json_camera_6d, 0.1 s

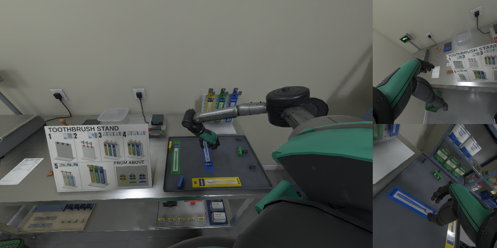R 113 121 676, -1 78 62, 100 -1 3, 35, tips 15 22 125, 24 72 126, 6 72 125, -10 40 66, -22 39 59. L -487 -7 191, -1 78 63, 52 54 -66, 96, tips 15 12 123, 21 -106 124, 4 -106 125, -13 -107 122, -28 -104 102. Base. Head -31 39. Camera 601, 0 -78 -63
{"right": {"position": [0.113, 0.121, 0.676], "rotation": [-0.025, -0.620, 0.784, 1.000, -0.009, 0.026], "gripper": 0.035, "thumb": [0.015, 0.022, 0.125], "index": [0.024, 0.072, 0.126], "middle": [0.006, 0.072, 0.125], "ring": [-0.010, 0.040, 0.066], "little": [-0.022, 0.039, 0.059]}, "left": {"position": [-0.487, -0.007, 0.191], "rotation": [0.853, -0.325, 0.409, 0.523, 0.539, -0.661], "gripper": 0.096, "thumb": [0.015, 0.012, 0.123], "index": [0.021, -0.106, 0.124], "middle": [0.004, -0.106, 0.125], "ring": [-0.013, -0.107, 0.122], "little": [-0.028, -0.104, 0.102]}, "base": [0.000, 0.000, 0.000], "head": [-0.548, 0.680]}

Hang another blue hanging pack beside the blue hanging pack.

{"right": {"position": [0.115, 0.131, 0.687], "rotation": [-0.044, -0.633, 0.773, 0.999, -0.027, 0.035], "gripper": 0.035, "thumb": [0.015, 0.022, 0.125], "index": [0.024, 0.072, 0.126], "middle": [0.006, 0.072, 0.125], "ring": [-0.010, 0.040, 0.066], "little": [-0.022, 0.039, 0.059]}, "left": {"position": [-0.487, -0.007, 0.191], "rotation": [0.853, -0.325, 0.410, 0.523, 0.539, -0.661], "gripper": 0.096, "thumb": [0.015, 0.012, 0.123], "index": [0.021, -0.106, 0.124], "middle": [0.004, -0.106, 0.125], "ring": [-0.013, -0.107, 0.122], "little": [-0.028, -0.104, 0.102]}, "base": [0.000, 0.000, 0.000], "head": [-0.548, 0.680]}
